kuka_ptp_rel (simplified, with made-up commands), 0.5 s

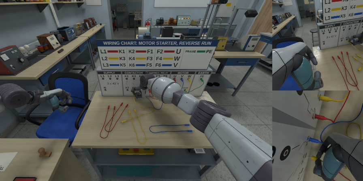R joints 79 14 -70 51 -110 61 -41, 940 25 874, 37 78 -51, -5 -53 -85, 0, tips 24 44 134, 27 68 137, 9 56 78. L joints 65 82 -62 111 75 -37 45, 645 398 1024, 4 -42 -91, -100 -8 -1, 12, tips 24 -35 133, 26 -81 135, 9 -54 93. Torso joints 531. Base. Head 0 38. Camera 161 0 1520, 79 0 -62, 0 -100 0

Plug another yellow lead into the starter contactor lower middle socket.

R: PTP_REL {A1 0.48, A2 -1.28, A3 0.44, A4 -3.38, A5 1.13, A6 -0.77, A7 -4.35}
R: GRIP(0.3)
L: GRIP(12.7)
